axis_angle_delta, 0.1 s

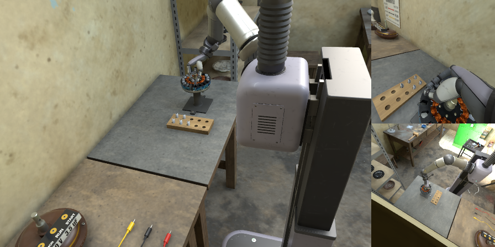R 380 -417 975, -13 53 -84, 97 24 0, 1, tips 13 29 104, 13 47 105, 6 38 53, -9 36 47. Base. Camera 27 625 1586, 30 -73 -61, -95 -30 -11

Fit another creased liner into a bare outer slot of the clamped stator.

position: 0.0 0.0 -0.3; rotation: -0.09 1.00 0.03 0.5; gripper: 0.0; thumb: 0.1 0.8 -0.3; index: 0.1 -0.8 -0.3; middle: 0.0 0.0 0.0; ring: 0.0 0.0 0.1
base: 0.0 0.0 0.0
